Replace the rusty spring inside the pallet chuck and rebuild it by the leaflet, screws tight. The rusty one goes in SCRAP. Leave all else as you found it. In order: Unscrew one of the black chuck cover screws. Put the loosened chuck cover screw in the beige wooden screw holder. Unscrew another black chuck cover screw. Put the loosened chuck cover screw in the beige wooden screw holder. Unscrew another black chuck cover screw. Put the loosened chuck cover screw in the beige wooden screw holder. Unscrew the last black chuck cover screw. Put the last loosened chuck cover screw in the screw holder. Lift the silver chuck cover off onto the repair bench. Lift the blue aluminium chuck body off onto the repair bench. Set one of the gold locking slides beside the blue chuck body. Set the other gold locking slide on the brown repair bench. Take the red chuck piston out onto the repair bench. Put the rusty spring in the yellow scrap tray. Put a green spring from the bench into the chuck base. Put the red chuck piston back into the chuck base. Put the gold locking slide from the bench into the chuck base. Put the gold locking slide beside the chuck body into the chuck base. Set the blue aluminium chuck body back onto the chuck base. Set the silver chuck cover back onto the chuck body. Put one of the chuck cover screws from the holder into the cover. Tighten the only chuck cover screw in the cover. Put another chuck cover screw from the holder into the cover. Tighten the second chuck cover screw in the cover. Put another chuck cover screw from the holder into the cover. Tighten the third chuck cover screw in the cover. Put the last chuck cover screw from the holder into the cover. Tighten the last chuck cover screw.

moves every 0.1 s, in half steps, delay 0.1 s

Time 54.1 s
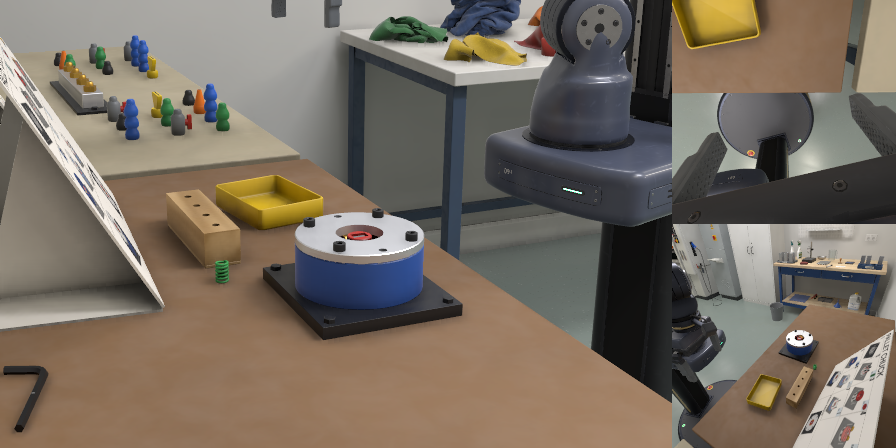C519 R492557638501600500437500577110e570469644

hold
B502503499
B507510496
B514520492
B521530488
B527538485
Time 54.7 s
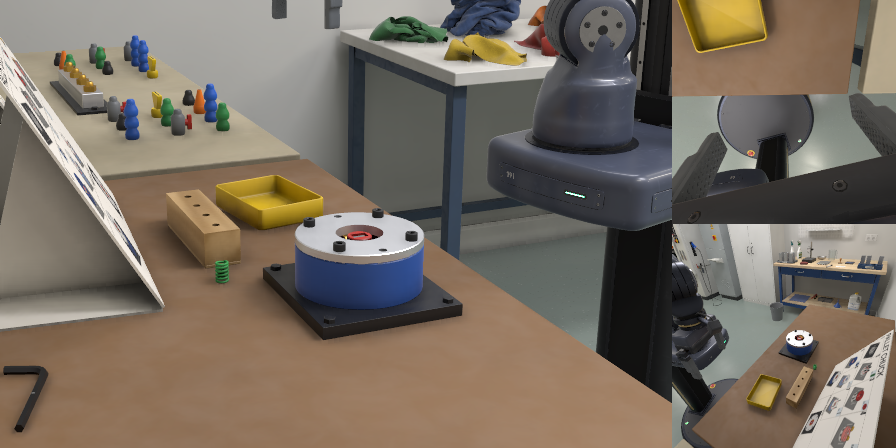C519 R492557633501600500438501578110e571469639

B531544482
B534548480
R501500498 B536550480
B536550480
B536550480
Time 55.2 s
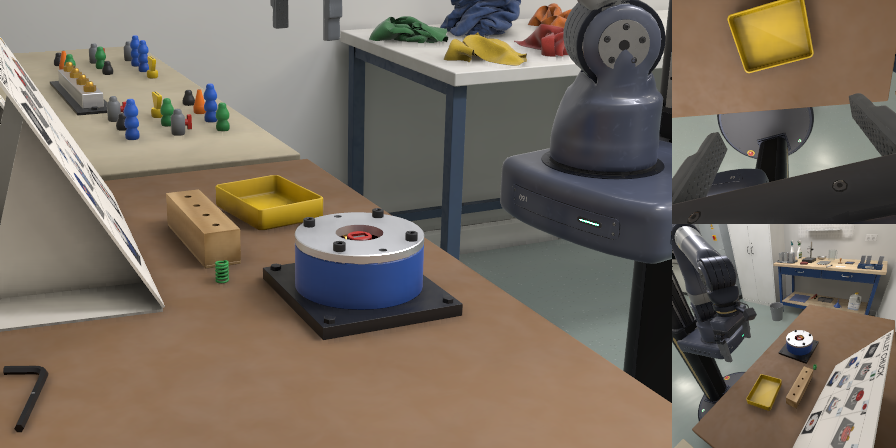C519 R492557609501600500444501583110e571469611

B533546481
B529541483
B523532487
B517524490
B510514494
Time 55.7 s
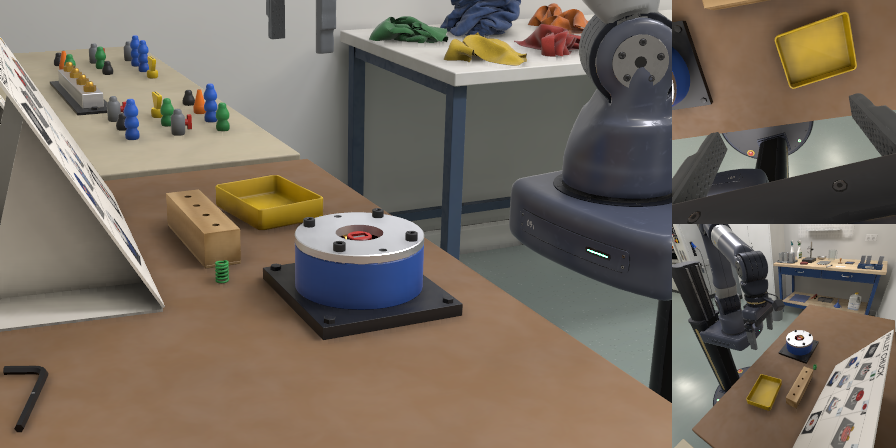C519 R491557589501600500449500586110e570469584

hold
hold
hold
hold
R502508475500522500489
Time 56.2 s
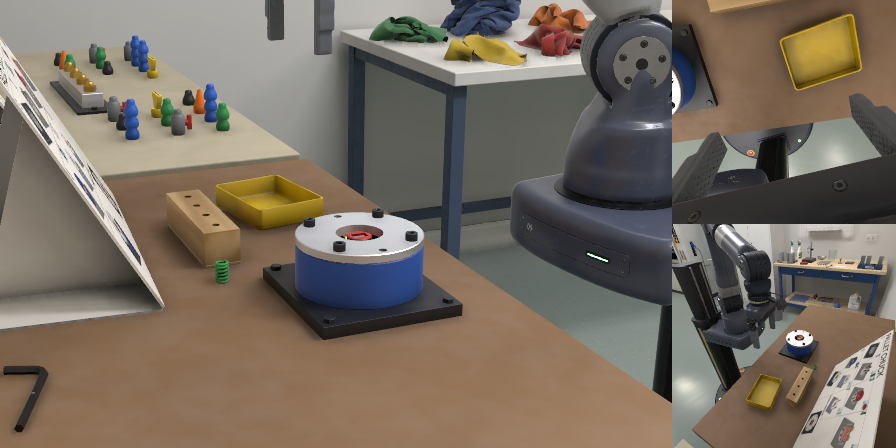C519 R491557587501600500450501586110e569469581

R505518451500542500478
R506520443500548500500
R505518444499550502479
R505520444497550501500
R506520443498550499486
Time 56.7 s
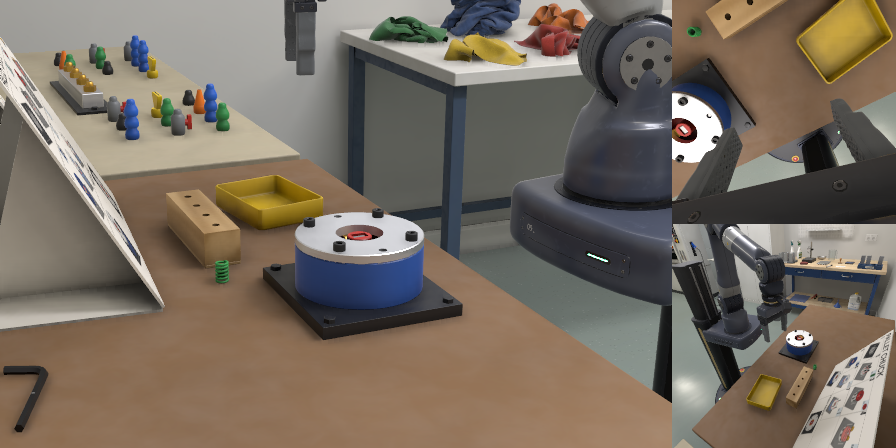C519 R492562574500600500488500599077e569469578

R503520444500550500500
R505520444499550502487
R507520445497550501500
R505518444498550499487
R505518444498550499500
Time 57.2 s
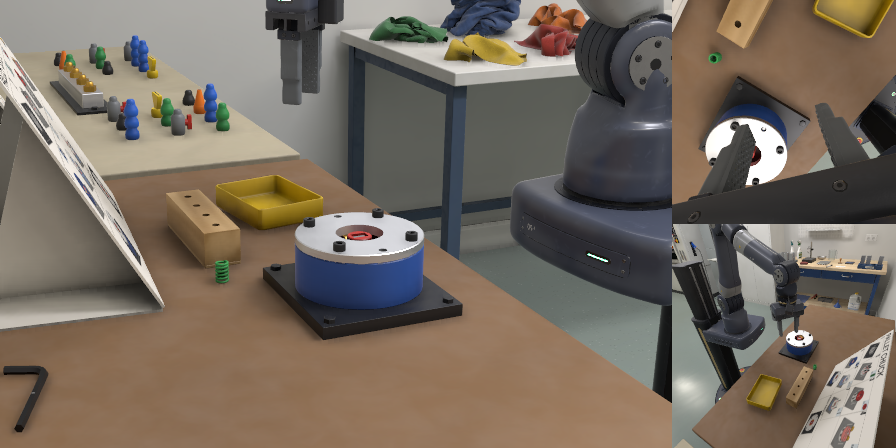C519 R493568558500600500535500594051e566470574

R505520444497550501487
R505522444500550500500
R505524444500548500490
R504534446497546501500
R505546449498548499500
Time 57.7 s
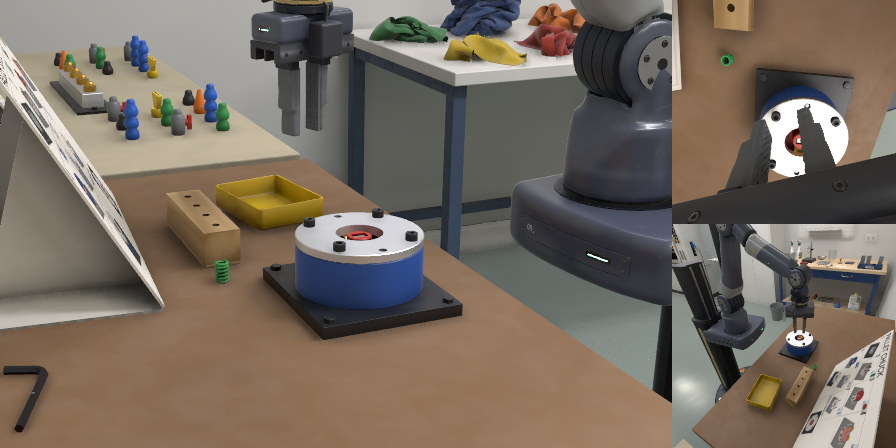C519 R493574543500600500574500568026e562471568

R505558451498546499500
R503562455499540502500
R503540473500524500500
hold
R499498502497502501500
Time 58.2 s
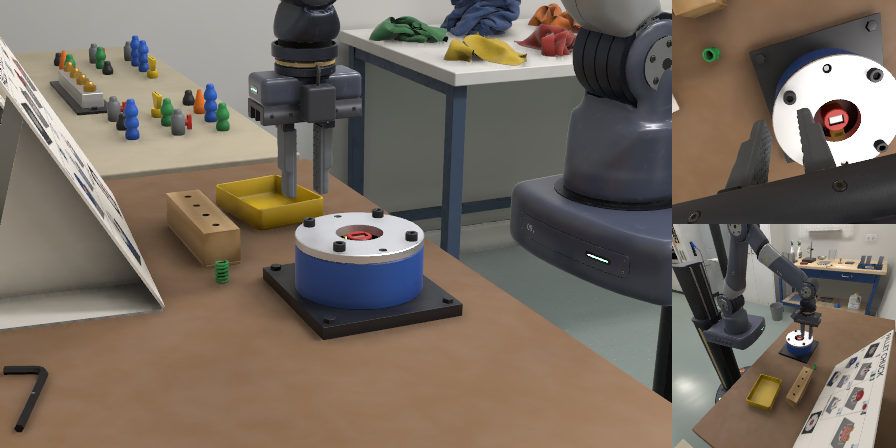C519 R494587532501600501592499540026e554476561

R501498503
hold
R502502501500500500497
R502512505
R505524510500498500497
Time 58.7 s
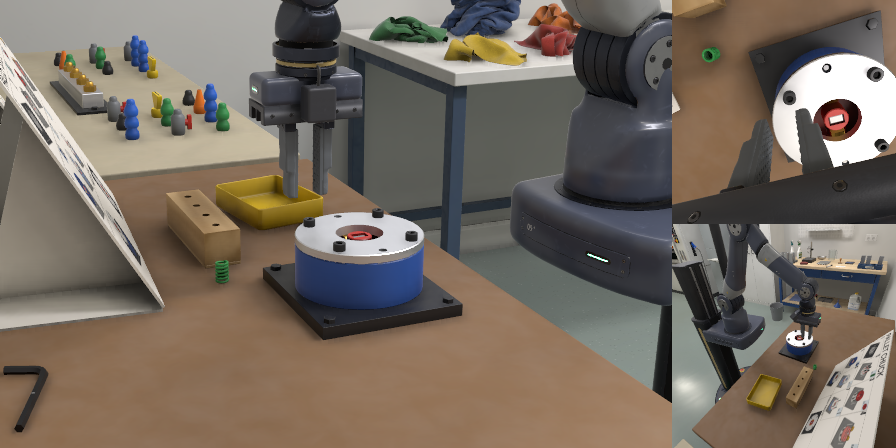C519 R494588532500600500592500539023e554476561

R505528515
R506530513500500500500
R506530508
R503524503
R501514503
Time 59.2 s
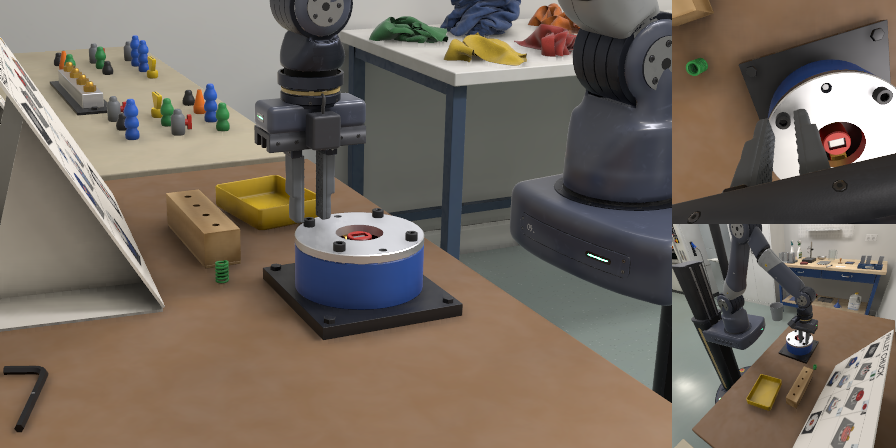C519 R495595535500600500592500540020e551478560

hold
hold
R500498500500500500480
hold
hold
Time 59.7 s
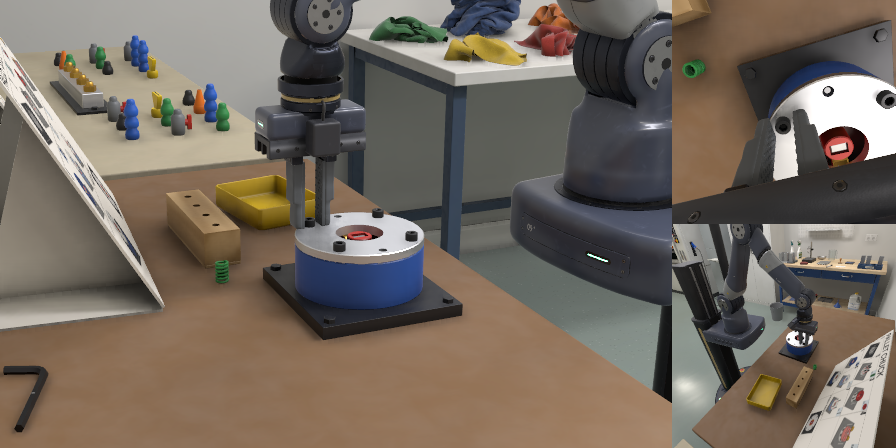C519 R495597535500600500592500540014e550478560

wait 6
R503498503
hold
hold
R503498503500456500500
R503498503502410501500
R503498503502392501500
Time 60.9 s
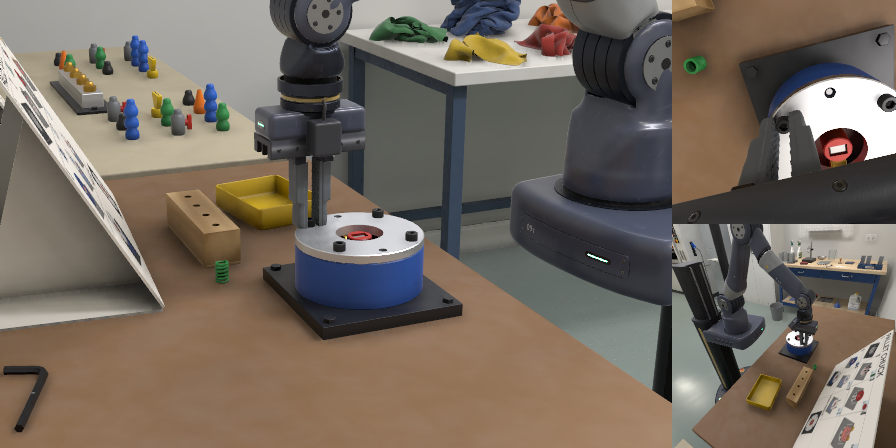C519 R495597535500600500586500551012e550478560

R501498503500392500500
R501498503500392500500
R501500503502392501500
R502500501502390501500
R502500501502392501500
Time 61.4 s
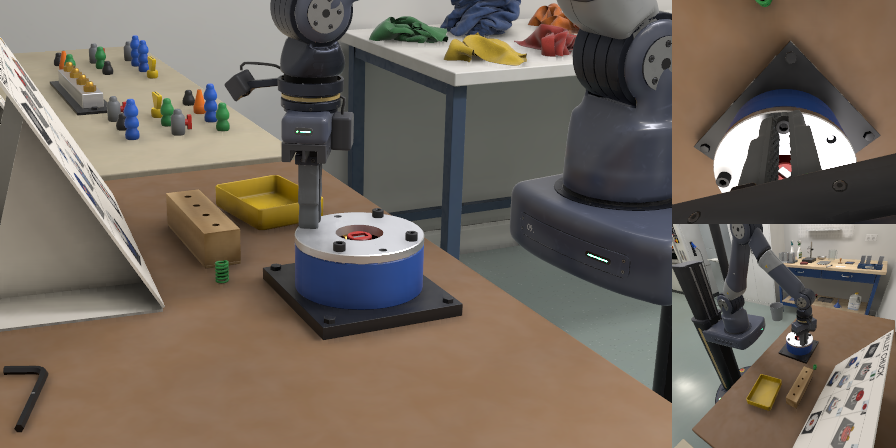C519 R495597535500600500511500599012e550478560

R502500501502392501500
R502500501502392501500
R502500501502394501500
R502500501502392501500
R502500501502392501500
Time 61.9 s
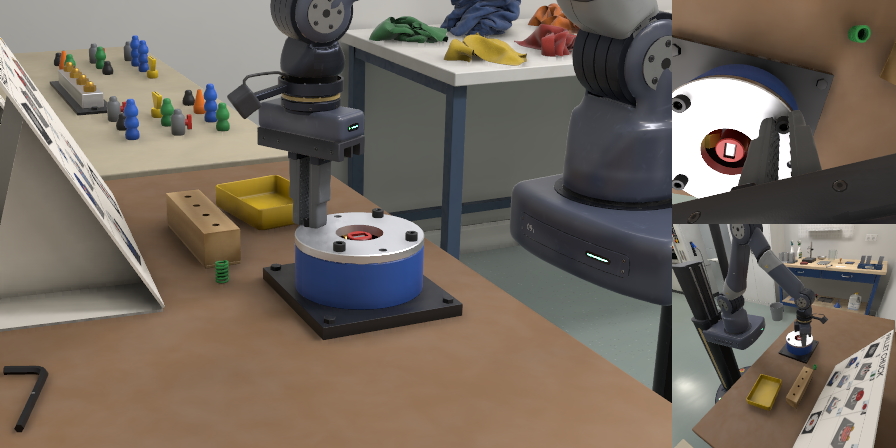C519 R495597535500600500415500552012e550478560

R503500499500392500500
R503500499500392500500
R504500499502392501500
R504500499502392501500
R504500499501394498500
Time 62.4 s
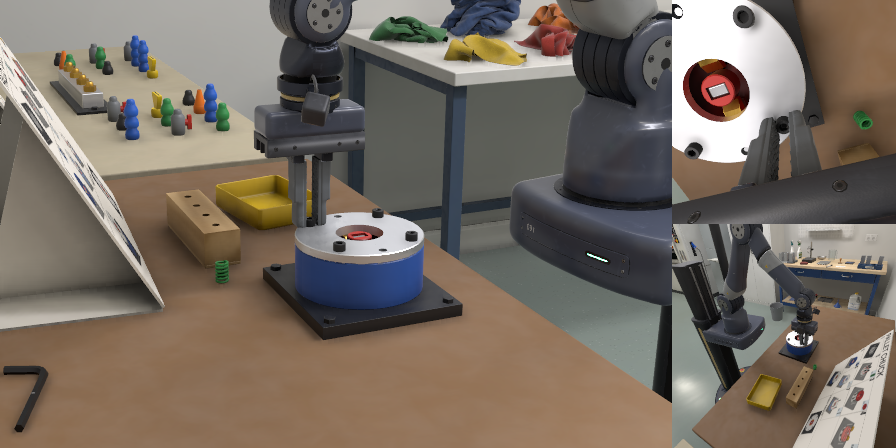C519 R495597535500600500411500454012e550478560

R504500499501394498500
R504500499500392500500
R504500499500394500500
R504500501501408498510
R506500502501484498507
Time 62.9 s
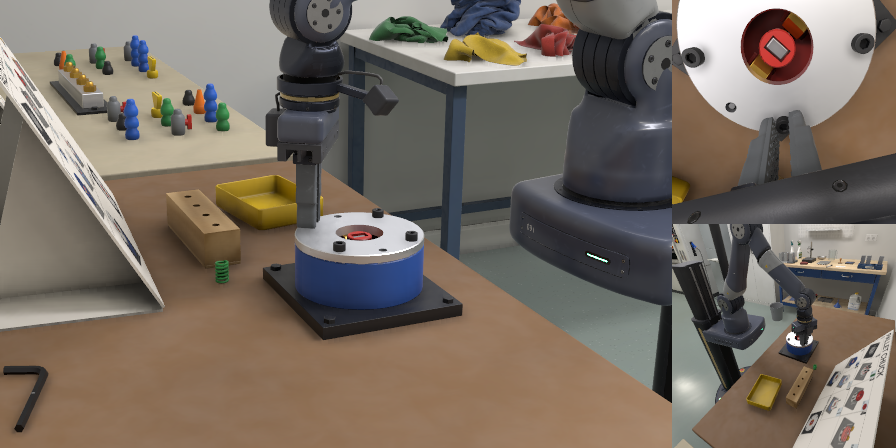C519 R495597535500600500493500400012e550478560

R504500501500566500500
R502498501500602500500
R500498500500608500500
R500500500500608500500
R499500502498610499500
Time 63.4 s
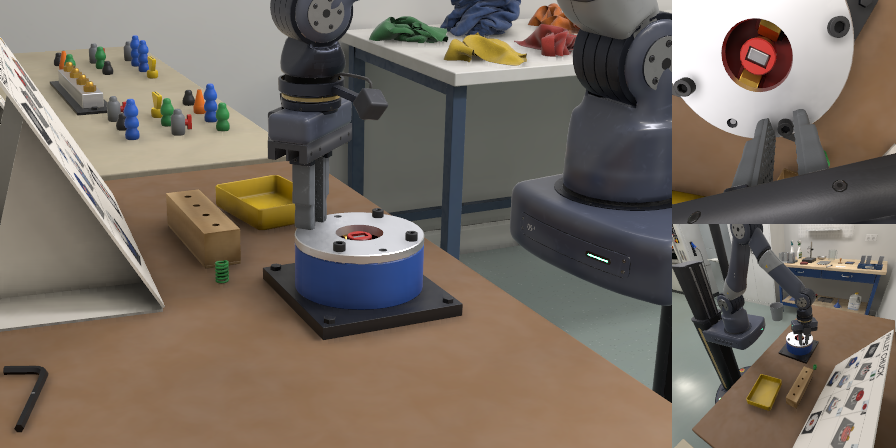C519 R496597535500600500448501415019e550478560

R501500503498610499500
R502498501500610500500
R500498500500608500500
R499498502500610500500
R501500503500608500500
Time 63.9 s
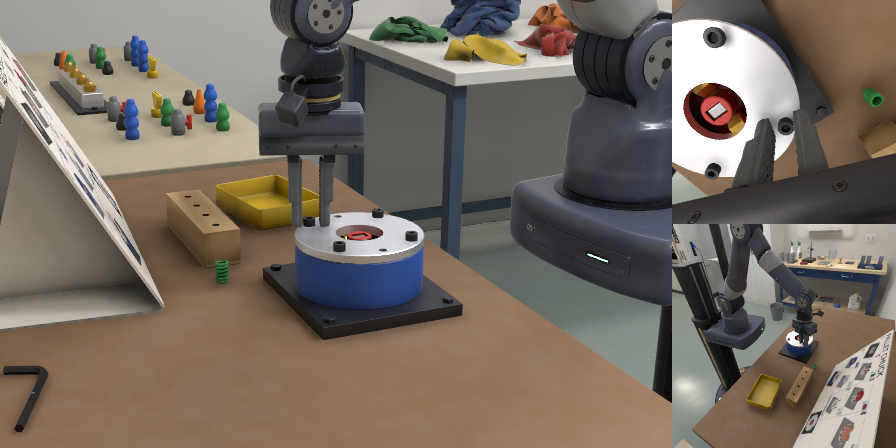C519 R495597535500600500400500503019e550478560

R502500501498608499500
R502500501498610499500
R501498503500608500500
R502498501500610500500
R500500500498608499500
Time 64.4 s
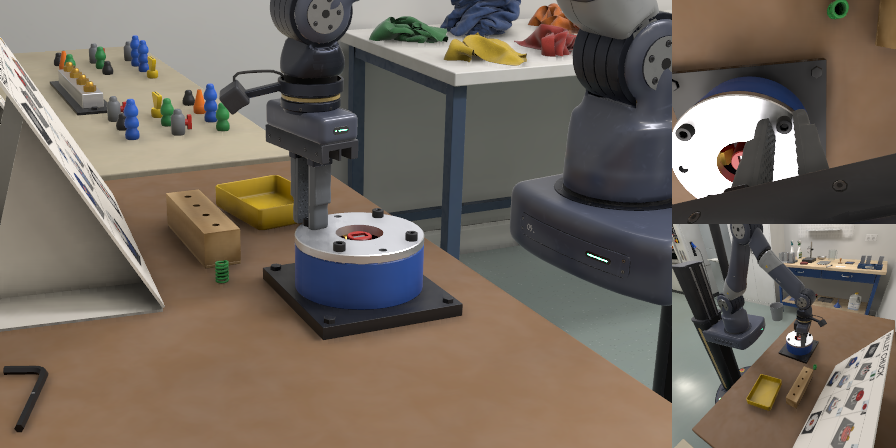C519 R496597535500600500452500588019e550478560

R499500502498608499500
R499498502500610500500
R502498501500610500500
R502500501500608500500
R502500501500610500500
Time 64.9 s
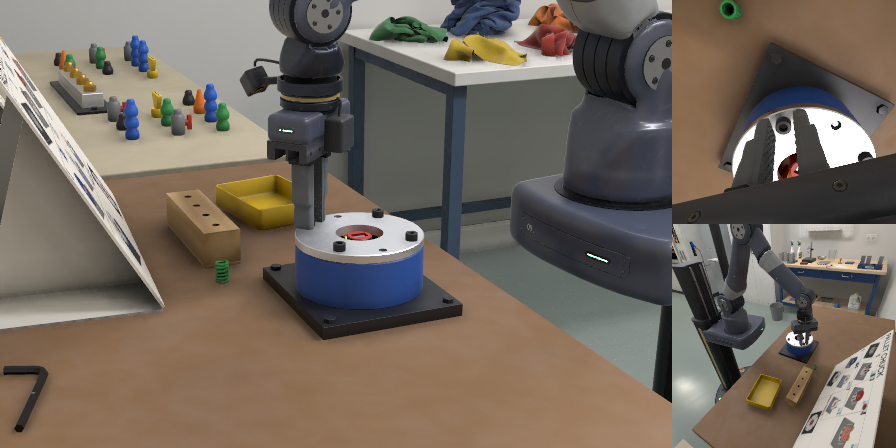C519 R495597535500600500551499586019e550478560

R500498500499610502500
R499498502497610501500
R501500503498610499500
R501500503500608500500
R502498501500608500500
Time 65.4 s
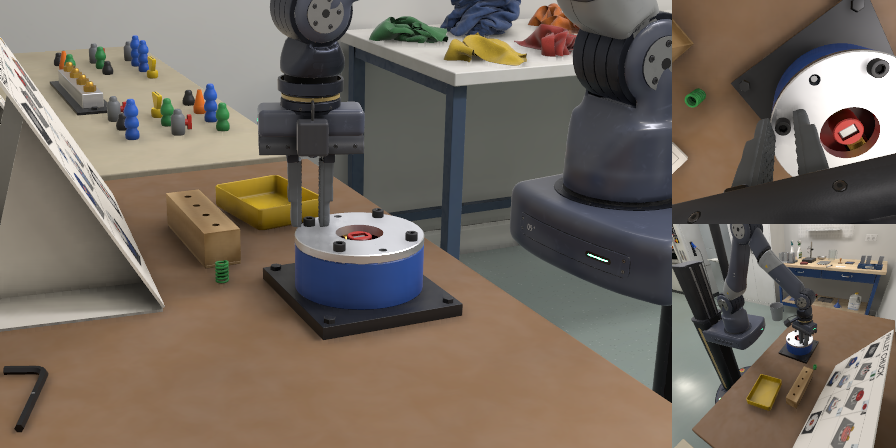C519 R495597535500600500600500498019e550478560

R502498501498610499500
R500500500498600499500
R499500502500560500500
R501498503502520501500
R502498501
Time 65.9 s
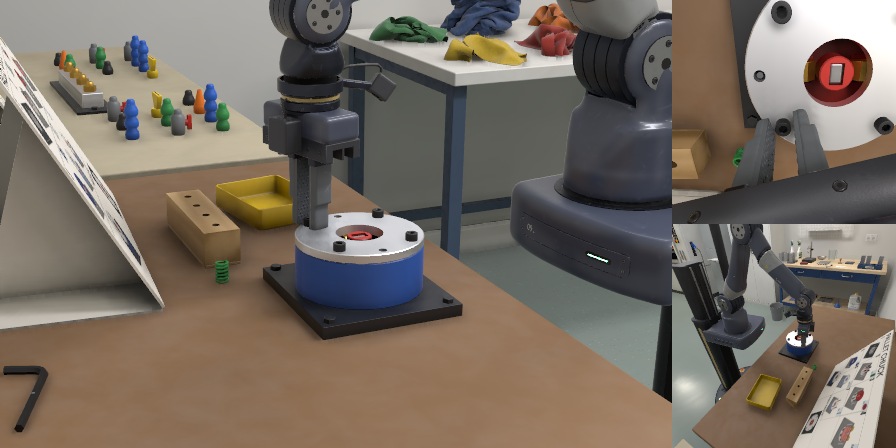C519 R495597535501600500561500421019e550478560

R502500501500500500481
hold
hold
hold
hold
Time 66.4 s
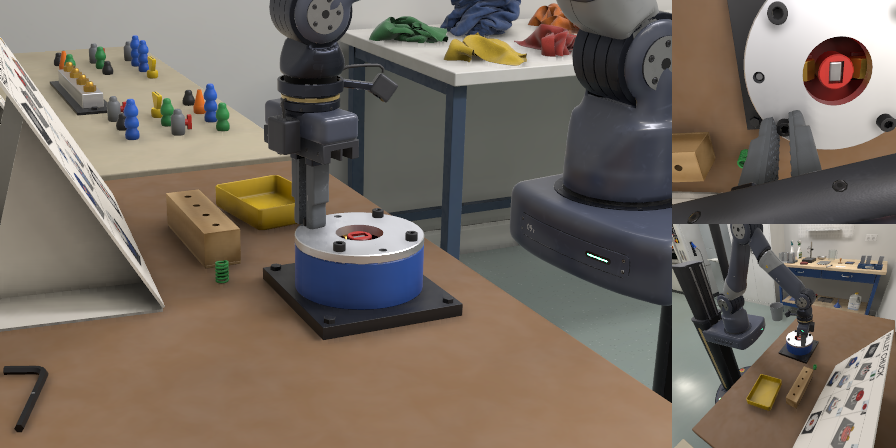C519 R495597535500600501560500420012e550478560

hold
R502498501500452500500
R502498501500406500500
R503498499500394500500
R503498499500392500500
R503498499500390500500
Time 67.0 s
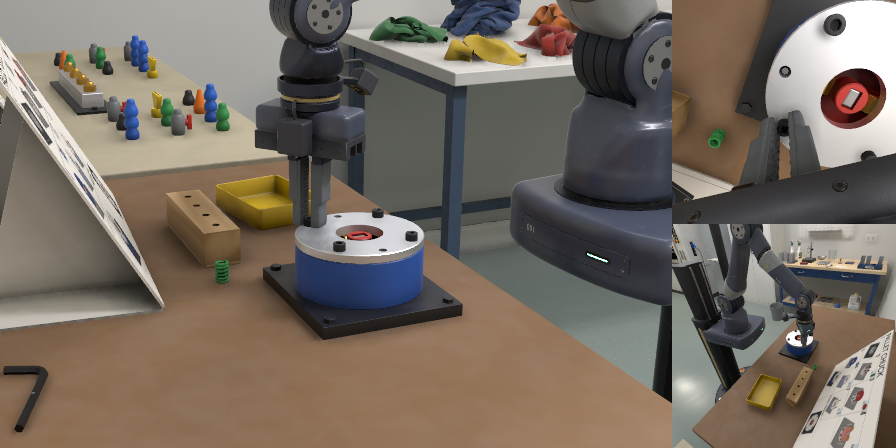C519 R495597535500600501593500463011e550478560

R503498499500388500500
R503498499500388500500
R504498499500390500500
R504500499500388500500
R504500499500390500500
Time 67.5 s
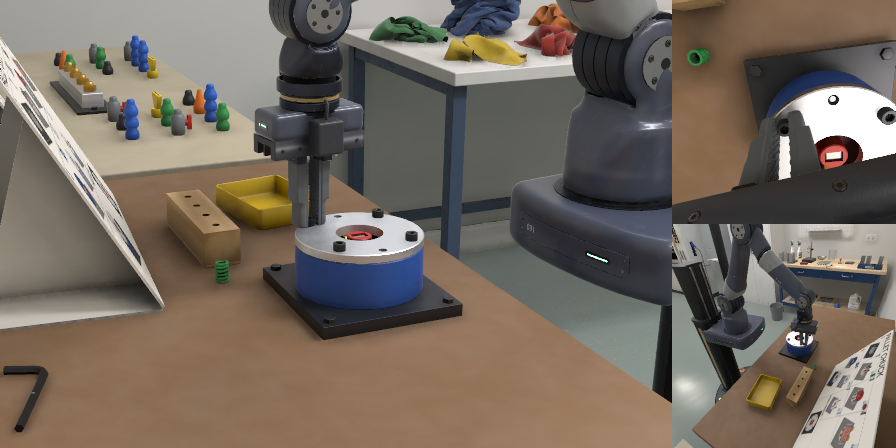C519 R495597535500600500578500562011e550478560

R504500499500390500500
R506500500501390498500
R506500500503390499500
R506500502503390499500
R506500502501388498500
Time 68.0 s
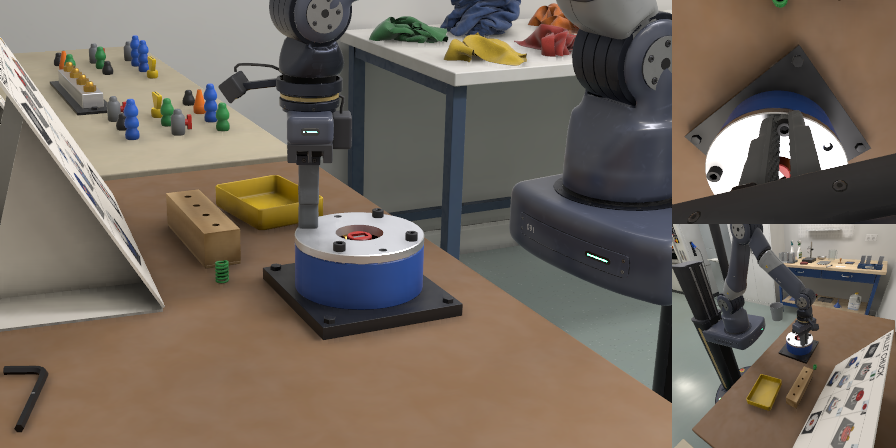C519 R495597535500600500486500599011e550478560

R506500502501390498500
R506500502503392499500
R506500502503390499500
R505500504502388501500
R505500504502388501500
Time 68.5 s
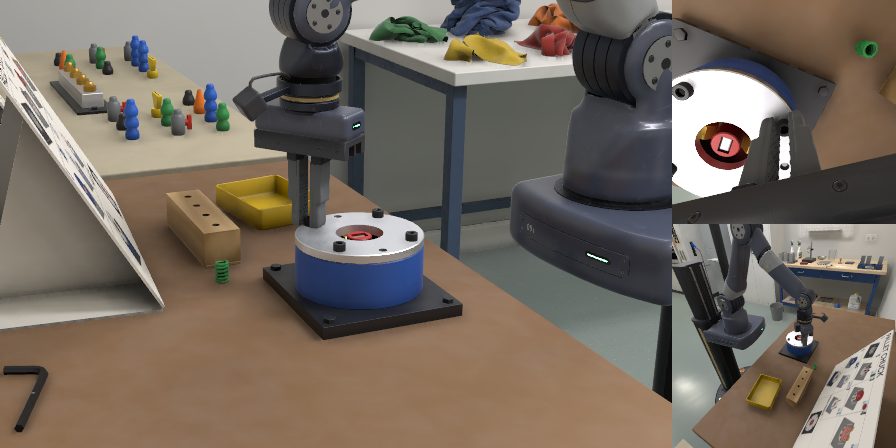C519 R495597534500600500408500538011e550478560

R503500503502392501500
R503500503502390501500
R503500503502390501500
R503500503502390501500
R503500503502390501500
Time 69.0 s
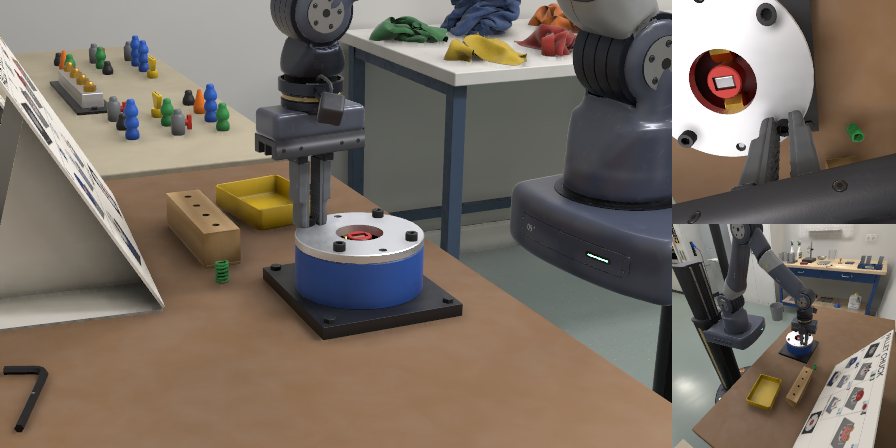C519 R495597535500600500421500439011e550478560

R501500503502390501500
R501500503503390499500
R501500503503404499510
R501500503500484500508
R502500501500566500500
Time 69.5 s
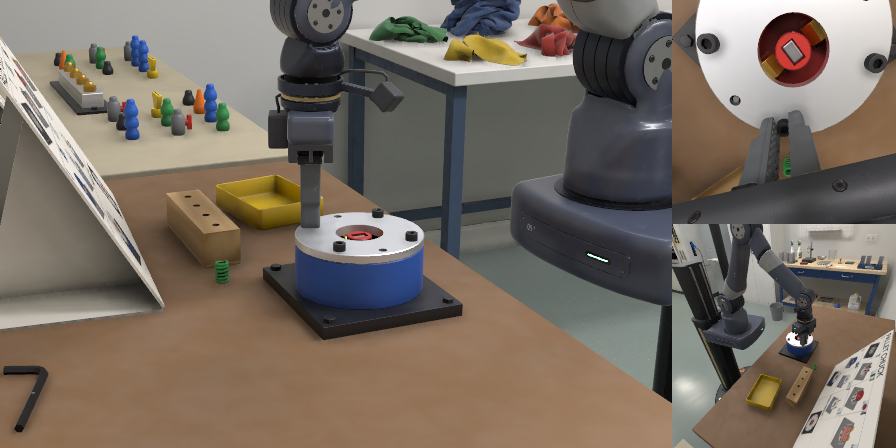C519 R495597535500600501509501400014e550478560

R500500500500604500500
R500500500498608499500
R499498502497610501500
R501498503500608500500
R502498501500610500500
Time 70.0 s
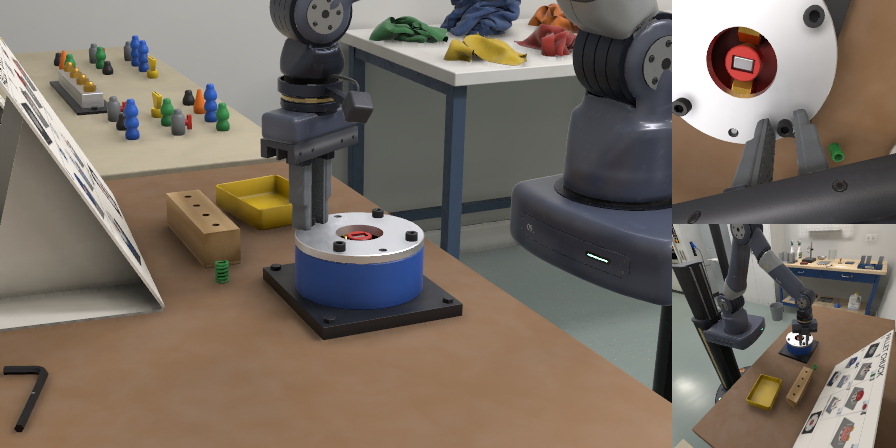C519 R495597535500600500431500427019e550478560

R500500500500608500500
R501500503498610499500
R501498503498608499500
R502498501500608500500
R500500500500610500500
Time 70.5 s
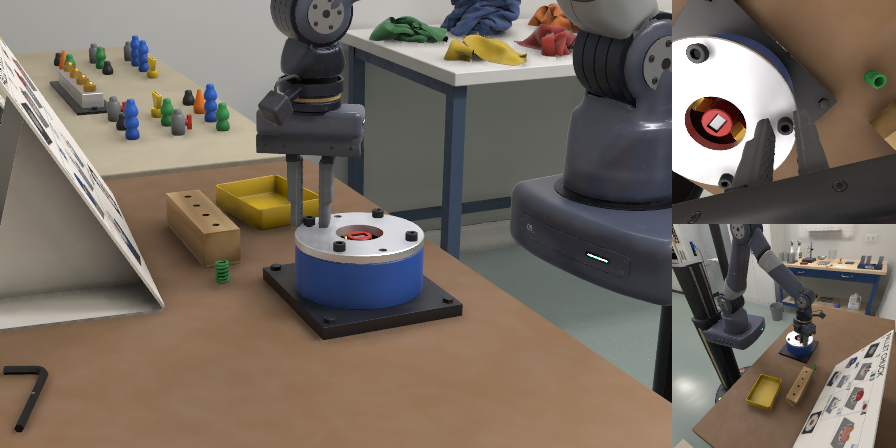C519 R496597535500600500403500523019e550478560

R500500500498610499500
R499498502498608499500
R501498503500608500500
R502500501500608500500
R502500501498610499500
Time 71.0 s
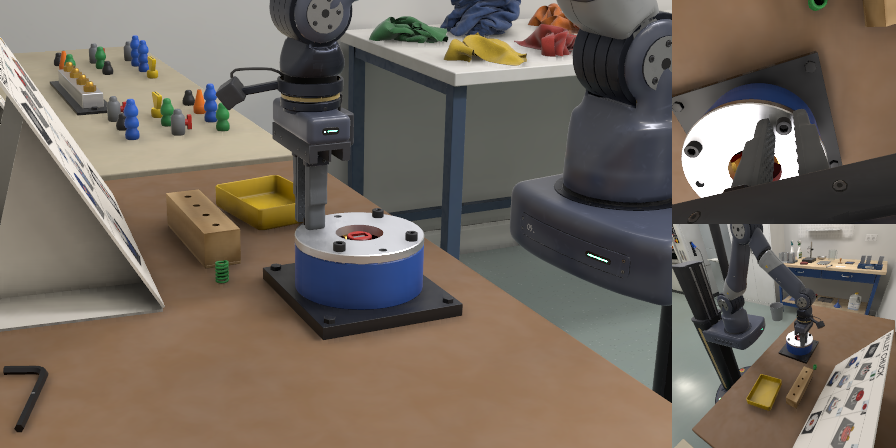C519 R495597535500600500471500596019e550478560

R501498503498610499500
R501498503500610500500
R500500500500610500500
R500500500500610500500
R502498501498612499500
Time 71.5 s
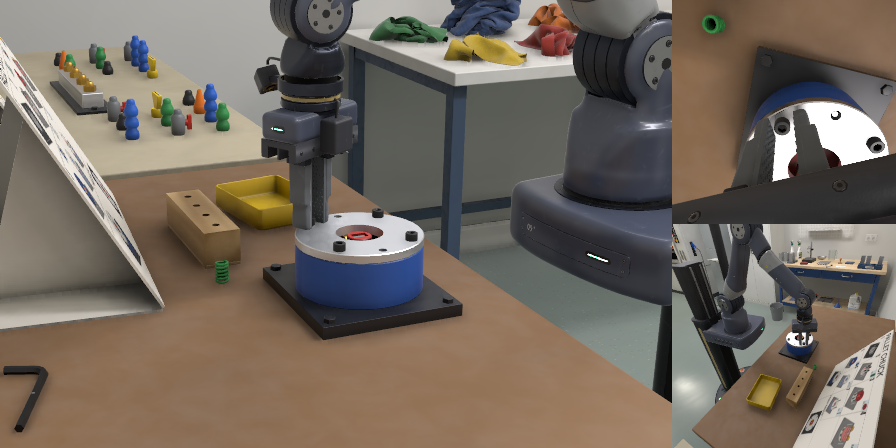C519 R495597535500600501568499574019e550478559

R502498501497610501500
R499500502499610502500
R499500502500608500500
R502498501498608499500
R502498501498608499500
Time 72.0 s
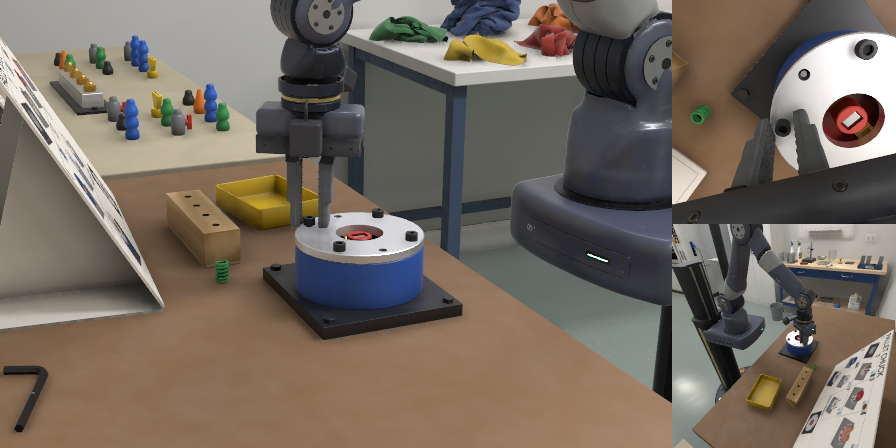C519 R495597535500600500597500477019e550478560

R501500503500600500500
R499500502500564500500
R500498500500522500500
hold
R502500501500500500481
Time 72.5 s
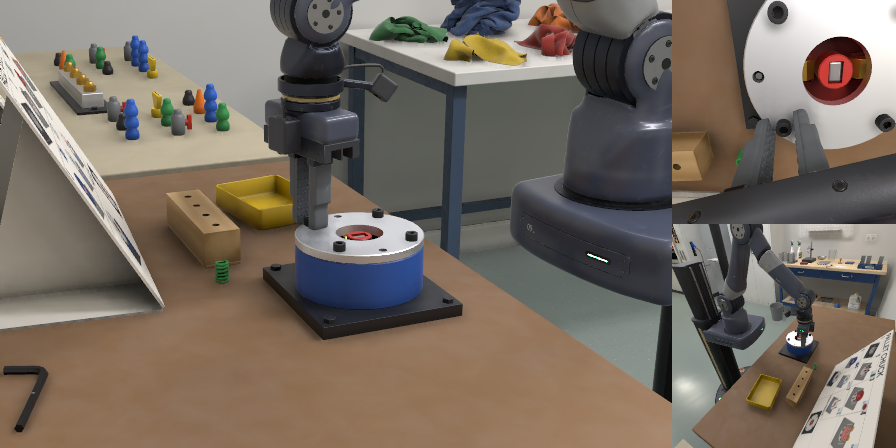C519 R495597535500600500560500420019e550478560

hold
hold
hold
hold
hold
R502500501500452500500
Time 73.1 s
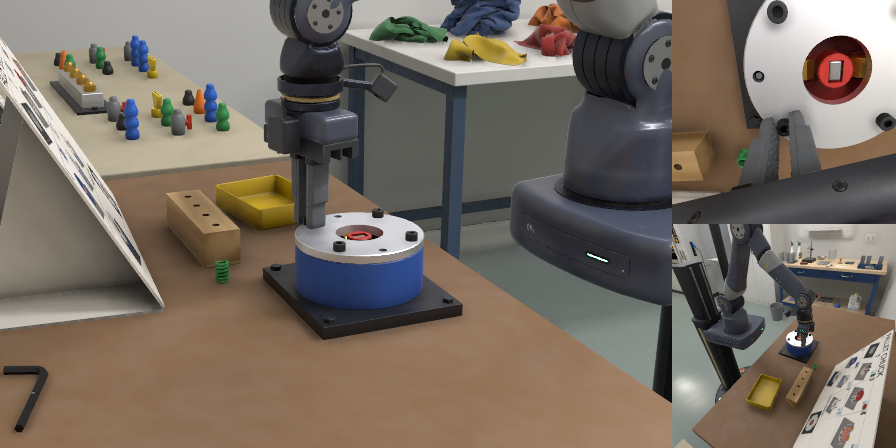C519 R495597535500600500560500420012e550478560

R502500501500406500500
R502500501500392500500
R502500501502392501500
R502500501502392501500
R504500501500390500500
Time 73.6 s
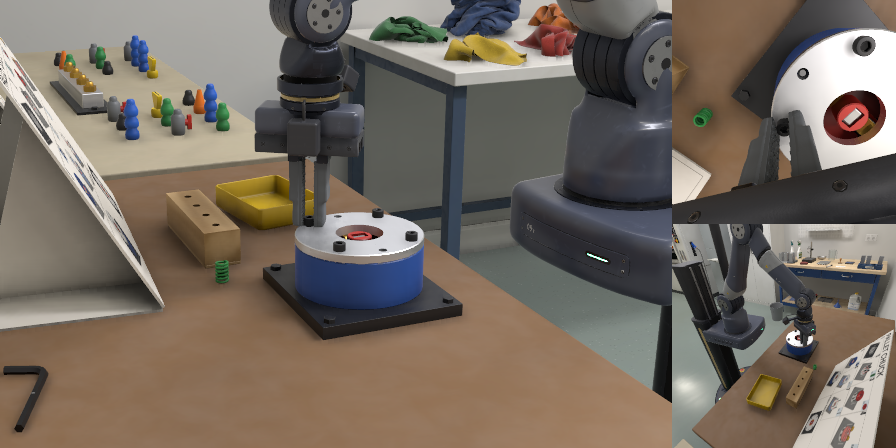C519 R495597535500600500600500494012e550478560

R504500499500388500500
R504500499500392500500
R504500501500392500500
R504500501502390501500
R504500501502390501500
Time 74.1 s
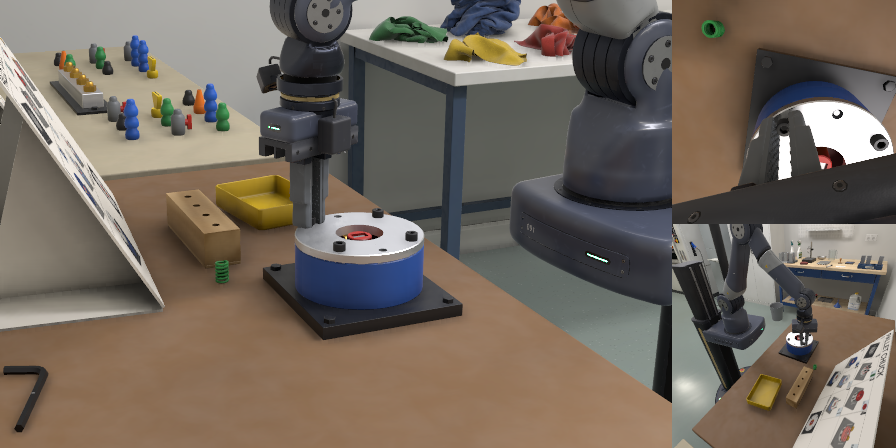C519 R495597535500600500555500583012e550478560

R504500501501392498500
R504500501501392498500
R504500501502392501500
R504500501502390501500
R504500501503390499500
